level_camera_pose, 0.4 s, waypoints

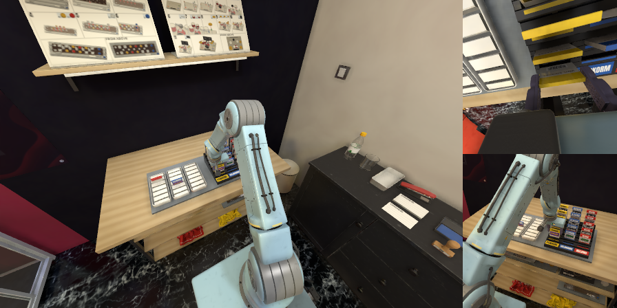R -95 642 618, -7 99 15, 89 0 46, 57. Base. Camera 739, 0 65 76, 100 0 0
R476660404493599515589500546057 B500500500

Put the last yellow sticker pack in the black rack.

R476663405493599515589499545055
